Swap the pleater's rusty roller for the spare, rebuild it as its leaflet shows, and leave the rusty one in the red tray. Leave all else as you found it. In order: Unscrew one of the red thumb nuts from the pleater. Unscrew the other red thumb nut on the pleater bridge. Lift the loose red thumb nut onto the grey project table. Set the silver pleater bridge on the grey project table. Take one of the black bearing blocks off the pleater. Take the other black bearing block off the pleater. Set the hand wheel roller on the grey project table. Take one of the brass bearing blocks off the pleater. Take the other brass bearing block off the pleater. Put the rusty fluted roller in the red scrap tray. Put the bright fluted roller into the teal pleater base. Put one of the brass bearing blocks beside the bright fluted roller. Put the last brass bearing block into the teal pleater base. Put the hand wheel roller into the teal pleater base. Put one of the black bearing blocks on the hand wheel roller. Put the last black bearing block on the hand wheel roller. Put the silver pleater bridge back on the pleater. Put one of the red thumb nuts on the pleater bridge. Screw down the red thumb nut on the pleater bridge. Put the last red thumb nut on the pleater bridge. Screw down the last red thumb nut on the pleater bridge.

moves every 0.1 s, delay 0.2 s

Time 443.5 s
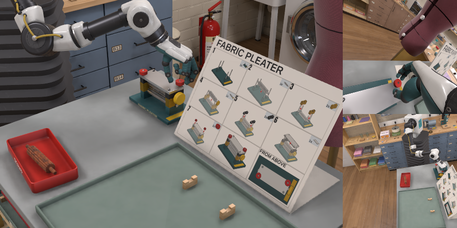C531 R511668570499600499599501516032t515523624i524570625m506570625r490540566l478539559e411639578

R500497500502452500500
R500498500501455500500
R500498500501463500500
R499498501501469500500
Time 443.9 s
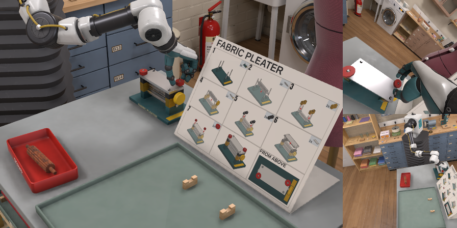C531 R511668570500600499565501576032t515523624i524570625m506570625r490540566l479539559e423628575

R499498501500472500500
R498498502500474500500t500505500i500495500m501494500
R498499502500484500500t500502500i500499500m501499500
R498500502499494500500t501508499i499497500m500496499r500500499l500500499
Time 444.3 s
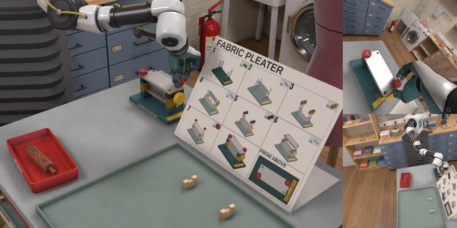C531 R511668570500600500532500595032t515524624i524570625m506570625r490540566l479539559e434620579

R498500501t500504500i500496500m500495500r501500500l500500501
Rm500495500l500500501
Rt500497500i500496500m500499500
Rt500501500i500499500m500499500r499500500
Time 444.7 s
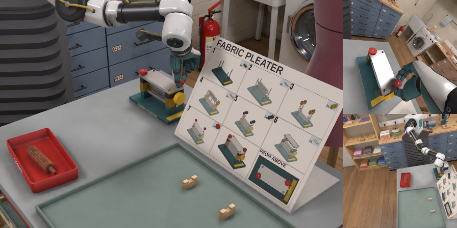C531 R511669570500600500522500597021t515529624i524565625m507564626r491540566l479539560e439615582

R498499501500502500500t501509498i499497499m500495498r499500499l500500498
R498499500500512500500t502516496i499493498m499492497r500500497l501500497
R498499500500522500500t501514496i499494498
R497498501500526500500i499493498r500500497l501501497
R498498502500527499500t501514496i499492497m500492497r500500497
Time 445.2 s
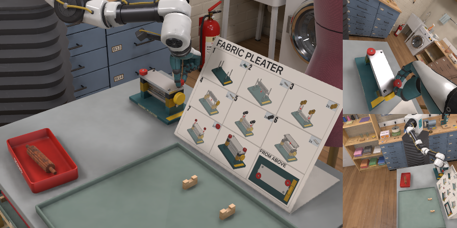C531 R511669570500600500534500594018t515530624i524563625m506563625r490540564l479539558e433621579

R498498502500533499500t503516495i499491497r500500497l500500498
R498498502500541500500t503517494m500491496r500500497l500500498
R498498501500545500500r500500497l500500498
R498498502500547500500t504517495l500501498
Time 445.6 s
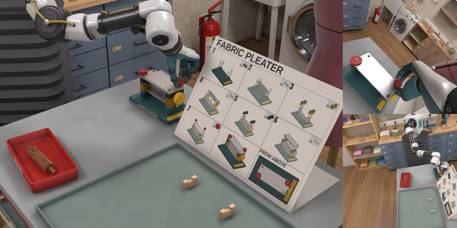C531 R511669570500600500572500570017t514531624i524562625m506563625r490540561l479540555e418631574

R498498502500548500500
R498498502500550500500i498491497r500501498l500501498
R499498502499552500500
R499498502499555500500
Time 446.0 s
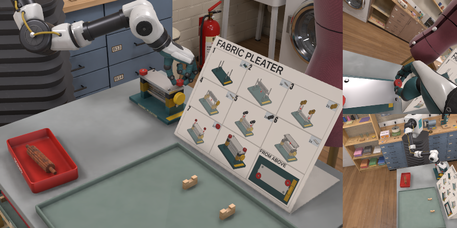C531 R511669570500600501600500507017t514531624i524563625m506563625r490540558l479540553e410641581

R499498502499558500500r499501499l500501499
R499498502499561501500
R499498502499561501500
R499498502499559501500r500502499
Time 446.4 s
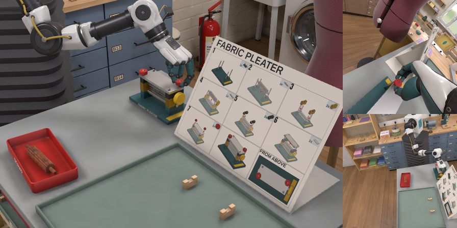C531 R511669570501600501580500440017t515531624i524563625m506563625r490541557l478541551e415645596

R499498502499556501500
R499498502499550501500
R499497502499532501500
Rt502512496i498493498m500493498
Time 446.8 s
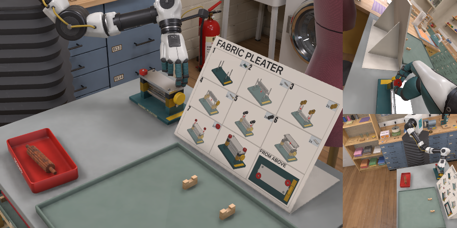C531 R511669570501600500496500400017t515531624i524563625m506563625r490543556l478542551e435633611

Rt501504499i499498499m500498499
R498498502500496500500t500499500i500501500m500501500
R498497502500479500500t500497500i500503500m500503500
R498496501500461500500t500495500i500504500m500505500
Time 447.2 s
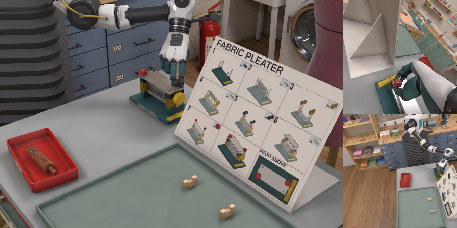C531 R511669570500600500478500403018t515531624i524564625m506563625r490543555l478542551e438631612

R498495500500450500500t500494500i500505500m500505500r500498504l500498504
R498495500500444500500r500499503l500499503
R499496500500440500500i500502500r500498506l501498506
R499498500500439500500l500500503
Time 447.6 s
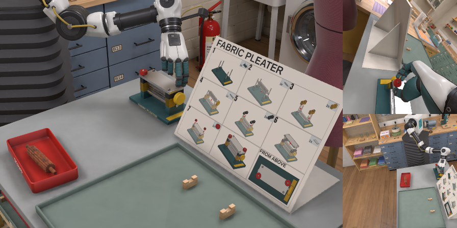C531 R511669571500600500526500404028t515526624i524568625m506569625r490542556l478541552e427640608

R499498500500440499500m501500500l500500503
R499498501501444499500r500500502l500500502
R499498501501446500500r500500502
R499498501501449500500r500500502
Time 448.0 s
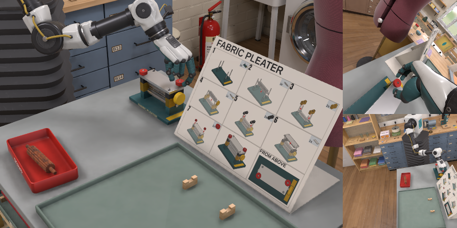C531 R511668570499600499591500459032t515524624i524570625m506570625r490540562l478540557e413644591

R500497500501451500500r500500502l501500501
R500497500502452500500r500500502
R500498500502453500500
R500498500501456500500l500499501
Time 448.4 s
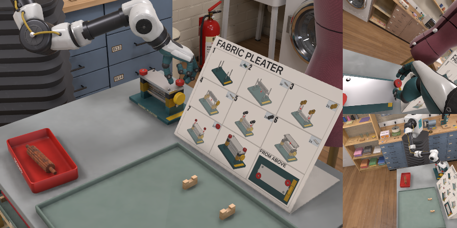C531 R511668570500600499594501535032t515524624i524570625m507570625r490540565l478540558e413636576

R500497500501463500500
R499498501500470500500
R498499501500472500500
R498498501500475500500t500506500i500494500m500493500
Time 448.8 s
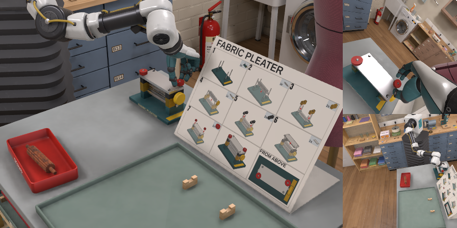C531 R511668570500600500550500587032t515524624i524570625m507570625r490540566l479539560e430623578

R499499502500485500500t500501500i500498500m500499500
R498500502t500506499i499497499m499497499r500500499l500500499
Rt500503500i499496500m500495500r499500500l501500500
Rt500507501i500497501m500496501r500500501
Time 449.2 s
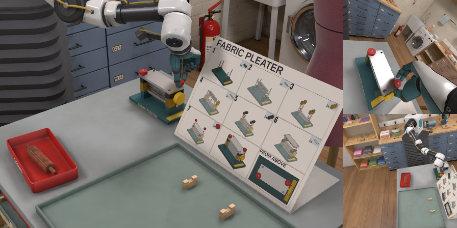C531 R511669570500600500523500597026t515527624i524567625m507567625r490540566l479539560e439615582

R498498501t500496501i500497501m500496501r500500501
Rt500501500i500499500m500498499
R498499502500502500500t501508497i499496498m500494497r500500498l500501498
R498499501500512500500t502517495i499493497m500492496r500500497l500500497
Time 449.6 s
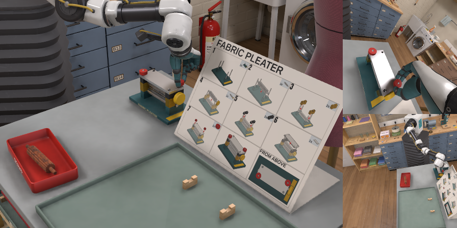C531 R511669570500600500523500597021t515529625i524565626m506564626r490540566l479539560e439615582

R498499500500522500500t502520494i499492497m499491496r500500497
R497498501500527500500r500500497l501500497
R498498501500528499500i499491498m499491497r500500497
R498498502500533499500r500500497l501501498
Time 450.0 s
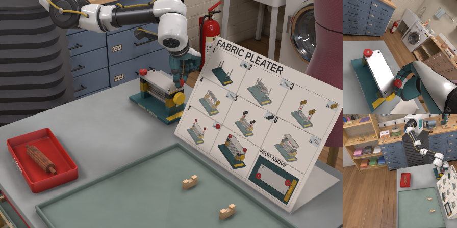C531 R511669570500600500538500592018t515530624i524563625m506563625r490540564l479539557e433621579

R498498502500541500500m500490496r500500497l500500498
R498498502500546500500
R498499502500548500500i498492497r500501497l500500498
R498499502500548500500
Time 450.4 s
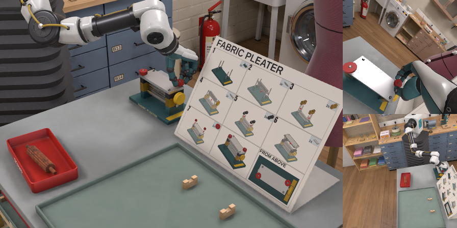C531 R511669570500600500578500562017t514531624i524562625m506563625r490540560l479540554e418631574

R498499502500549500500
R499499502499553500500r499501499l500501499
R499499502499556501500
R499498502499559501500
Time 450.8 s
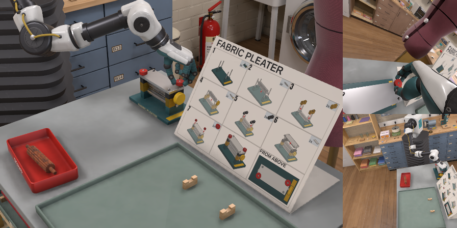C531 R511669570500600501599500487017t514531624i524563625m506563625r490541557l479540552e411643586

R499499502499560501500i498491497r500501499l500501499
R499499502499561501500
R499498502499559501500
R499498502499556501500
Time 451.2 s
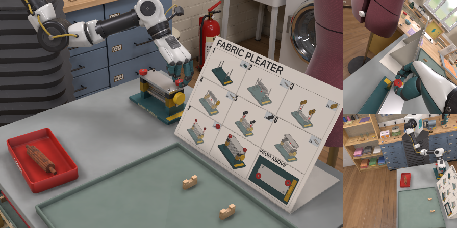C531 R511669570501600501554500416017t515531624i524563625m506563625r490542557l478541551e423643605

R499498502500549501500
R498498502500530501500
Rt501512496i499494498m500493497
Rt500503499i500498499m500498499
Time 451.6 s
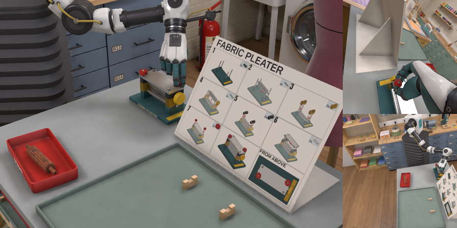C531 R511669570501600500486500401017t515531624i524563625m506562625r490542556l478541551e436633611

R498498502500495500500t500499500i500501500m500501500
R499497502500477500500t500497500i500503500m500503500
R498496502500459500500t499494500i500505500m500506500
R498495501500448500500t499494500i500506500m500506500r500498503l501498503
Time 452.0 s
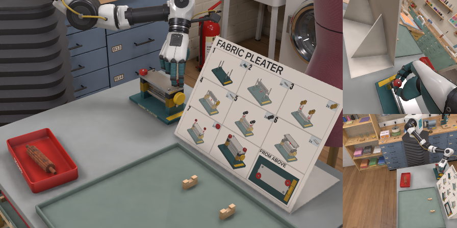C531 R511669570500600500480500402019t516530624i524564625m506564625r490542556l478541551e437631612

R499495500500443500500i500504500m501505500r500498506l501498506
R499496499500440500500i500501500m501502500r500499505l500499504
R499497500500439499500r500500503l500500502
R499498501500442499500r500500502l500500502
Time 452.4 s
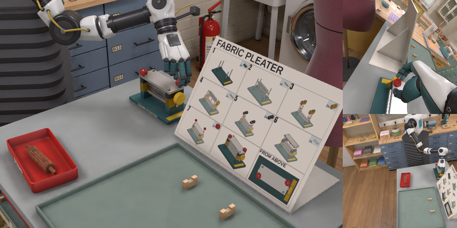C531 R511668571499600500558501419032t515524624i524571625m506571625r490540561l479539555e419644600

R499498501500444499500r500500502
R499497500501446499500r500500502
R499497500501449500500r500500502l500500502
R499498500501451500500r500500502
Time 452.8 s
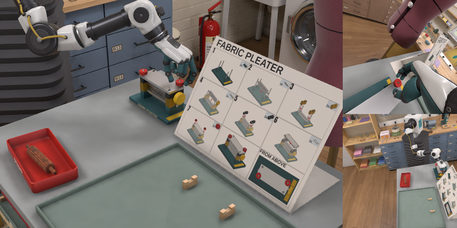C531 R511668570500600499600500491032t515523624i524570625m507571625r490540563l478539558e411641581

R500498500501451500500
R500497500501452500500r500500501l501500501
R500497500501457500500
R500498500501465500500
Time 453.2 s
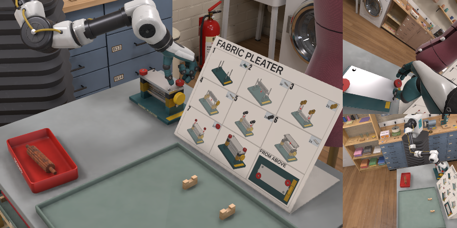C531 R511669570500600499580501560032t515523624i524570625m507571625r490540566l478539559e419631574

R500498501501470500500
R499498501500472500500
R498498501500475500500t500507500i500493500m500492500
R498500502500485500500t500511500i500490500m500488500
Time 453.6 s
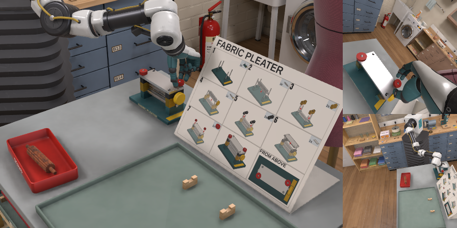C531 R511669570500600500540500592032t515523624i524570625m507571625r490540566l479539560e434620579

R498500502t500503500i500497500m500498500
Rt501505499i499500500m499499499r500500499l500500499
Rt502512496i499497498m499497497r500500497l500500497
R498499501t502518494i499493498m499492497
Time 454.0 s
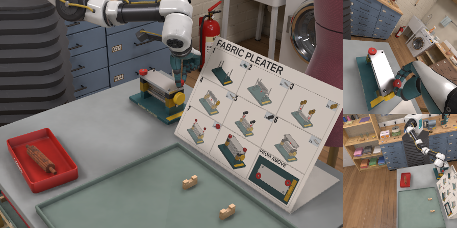C531 R511669570500600500522500598021t515528624i524564625m507564625r490540566l479539560e439615582

Ri499493498m500493497r500500497l501500497
Rt502516495i499492498m500492497r500500497l501501498
R499498502500504500500l501501498
R498498502500514500500r500500497l500500498
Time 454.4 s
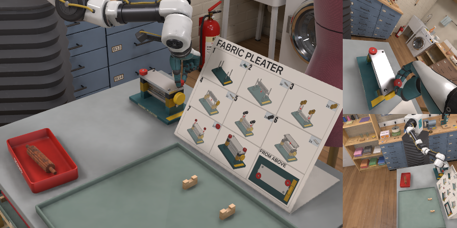C531 R511669570500600500522500597017t515532623i524564625m506564624r490540563l479539557e439614582

R498498502499522500500m500493498l500500498
R498498501500526500500t502517495r500501497l500500498
R498499501500527500500
R498499502500533499500r500501498l500501498
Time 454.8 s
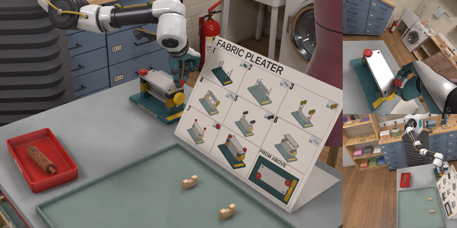C531 R511669570500600500539501592017t514531623i524563625m506563624r490540560l479540554e432621579

R498499502500541499500
R498499502500546500500
R498499502500547500500i498492498r499501499l500501499
R498499502500547500500
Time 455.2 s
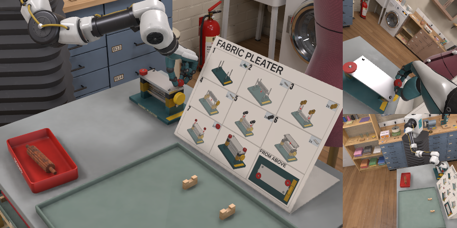C531 R511669570500600500578500562017t514531624i524563625m506563625r490541557l479541552e418632574

R499499502500550500500
R499499502499553500500
R499499502499556501500
R499499501499559501500
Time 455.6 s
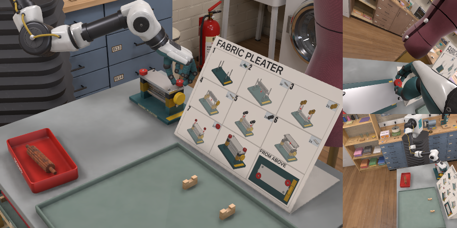C531 R511669570500600501600500496017t514532624i524564625m506564625r490542556l478542551e410641581

R499499501499561501500
R499499501499561501500
R499499501499559502500
R499499501499557502500
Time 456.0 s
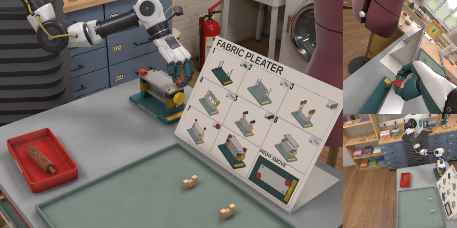C531 R511669570501600501563500422017t514532624i524564625m506564625r490542556l478542551e419645601

R498499501499549501500
R498498501499530501500
Rt502511497i499493498m500495498r500501500
Rt500503499i500498499m500498499r500501500
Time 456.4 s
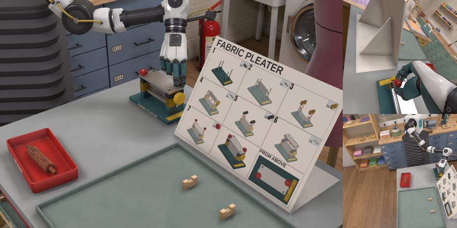C531 R511669570501600500487500401017t515532624i524564625m506563625r490542556l478542551e436633611

R497498501501495500500t500499500i500501500m500501500r500499500
R498498501501477500500t499497500i500504500m500504500r500499500
R498497501500459500500t499495500i499505500m500506500l500500501
R498496501500448499500t499494500i499505500m500506500r500498503l500499501
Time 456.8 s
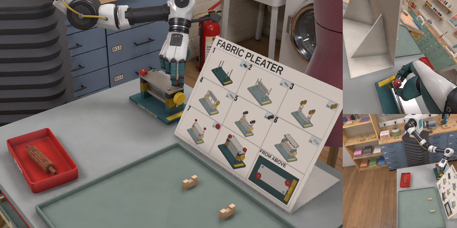C531 R511669570500600501484501401020t515530624i524566625m506565625r490542556l478542551e435634611

R498494501500443499500t500495500i500503500r500499506l501498505
R499495500500441499500i500501500m500501500l500499503
R500497500500440499500r500500503l501499505
R500497501500441499500r500500502l501499504
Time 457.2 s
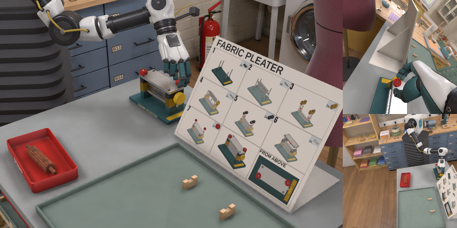C531 R511669570499600501549501413031t514524624i524571625m506571625r490540559l478541553e422643604

R499497501500443499500r500500502
R499497501501446499500r500500502l500500502
R500497501501448500500r500500502l500500501
R500497500501450500500r500500502
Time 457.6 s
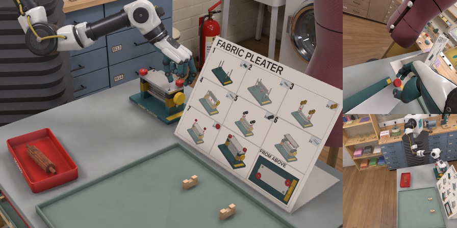C531 R510669570499600499600501491033t514523624i524571625m506571625r490540564l479539558e410641581

R500497500501452499500
R500497500501452499500
R500497500501457500500
R500497501501465500500
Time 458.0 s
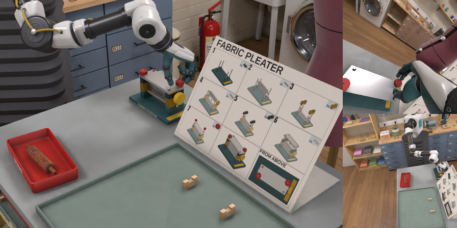C531 R510669570500600499585501552033t514523624i524571625m506571625r490540566l479539559e415633574

R500498501501469500500
R499498501500471500500
R499498502500476500500t501507500i500493500m500493500
R499499502500486500500t501511500i500489500m500489500
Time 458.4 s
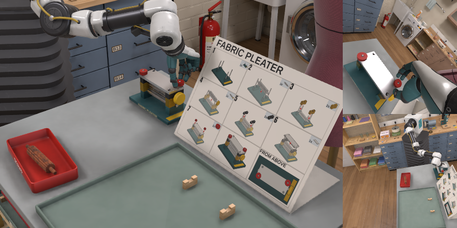C531 R511669570500600500544500590033t514523624i524571625m506571625r490540566l479539559e430623578

R498500502t500501500i500499500m500501500
Rt500505499i499499499m500499499r500500499l500500499
Rt501513496i499496498m500497498r500500497l500500497
Rt502519494i499492497m500491497l501500497
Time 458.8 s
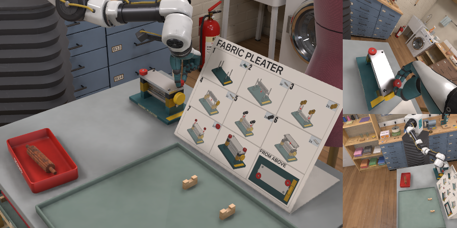C531 R511669570500600500522500597023t515528624i524565625m506566625r490540566l479539559e439615582

Ri499492498r500500497
R499498502500503500500i499492498m500492497r500500497l501501498
R498498501500514500500l501501498
R498498501499523500500r500500497l500500498
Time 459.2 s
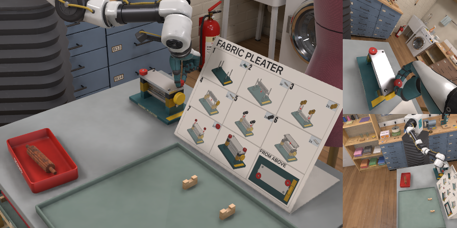C531 R511670570500600500523500597018t515531623i523564624m506564624r490540562l479539556e439615582

R498498501499527500500l500500498
R498498502500528499500r500501497l500500498
R498498502500534499500
R498498502500541500500r500501498l500501498
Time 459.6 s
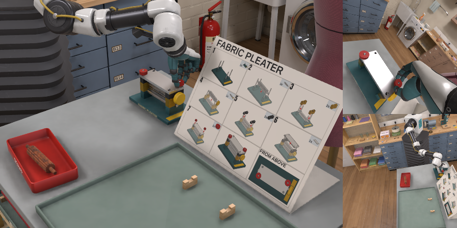C531 R511670570499600499554501584018t515531623i524563625m506564624r490540559l479540553e425627576

R498498502501546500500
R498498502500547500500
R498498502500548500500r499501499l500501499
R499498502500550500500
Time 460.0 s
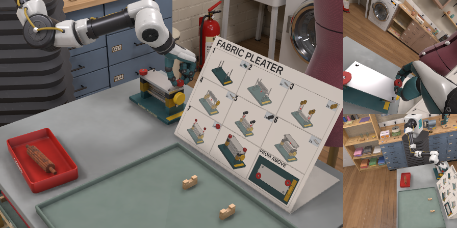C531 R511670570500600500589500546018t514531623i524563625m506564624r490541557l478541551e414634574

R499499501499554500500
R499498501499557501500t503515495r500502499
R499498501499559501500
R499499501499560501500
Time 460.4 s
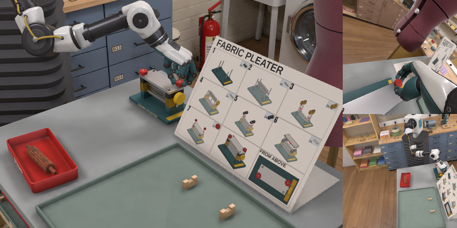C531 R511670570500600501593500464017t515532623i524564625m506565624r490542556l478542551e413645592

R498498501499561501500
R498498501499560502500
R499498501499556502500
R498498502499548501500
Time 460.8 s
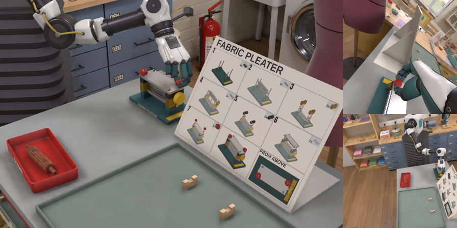C531 R511670570501600501532501405017t516532623i524564625m506564624r490543555l478542550e427640608

R498498502499526501500
R497497501500509501500t501510497i499494498m500495498
R497497501t500502500i500499500m500499500
R498498501500493500500t500498500i500501500m500502500
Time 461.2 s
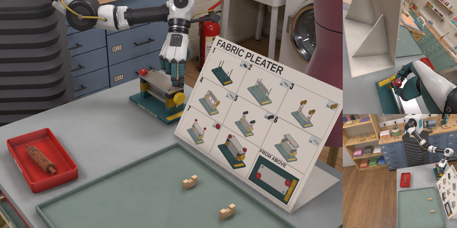C531 R511670570500600500478500403017t516532623i524564625m506564624r490543555l478542550e438631612

R498497501500474500500t499497500i500503500m500504500
R498496501500458500500t499497500i500504500m500504500
R498495501500448500500
R499495501500442500500t499497500r500499502l500499501
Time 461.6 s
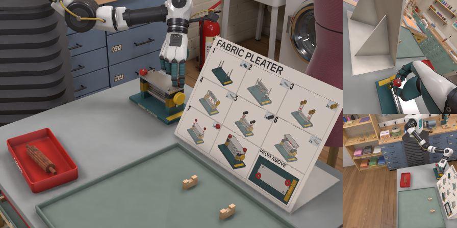C531 R511670570500600500493500400022t517529624i524566625m506566624r490543555l478542550e434634611

R499497500500439499500t499497500m500501500r500498504l500499503
R499498500501440499500i499501500m500501500r500497505l501498506
R499497501501442499500t500498501m500501501r500499506l500499504
R499497501501444499500m500501501r500499503l500500502
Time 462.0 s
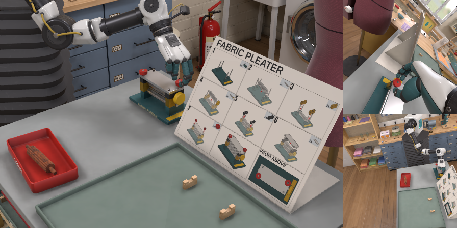C531 R511669570499600500577500436029t515525624i524569625m506569624r490542558l478541553e415645595

R499498501501446500500t500499500r500500502l500500502
R500498501501449500500r500500502
R500497501501452499500r500500502
R500497500501452499500r500500502l501500502
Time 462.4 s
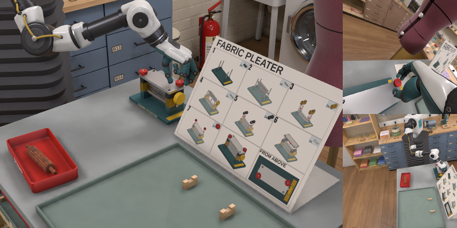C531 R510669570499600499599501512031t515524624i523570625m506570625r490540563l478540557e411638577

R500497500501452500500r500500502
R500497500501457500500
R500498501501465500500l500499501
R499498501501470500500
